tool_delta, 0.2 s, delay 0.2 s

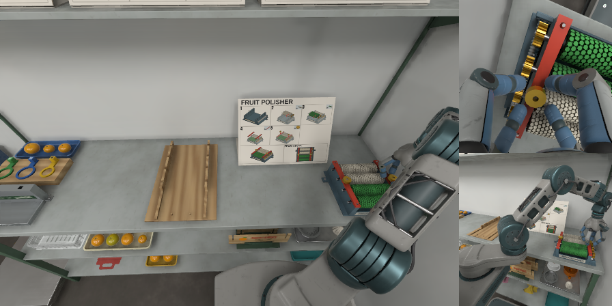R 637 623 456, 1 100 0, -92 0 40, 44, tips 0 -31 157, 31 0 157, 0 32 158, -32 0 157. Base. Camera 720, 0 73 68, 100 0 0

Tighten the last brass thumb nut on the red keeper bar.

R500500500500500494497t500505500i495500500m500494500r505500500
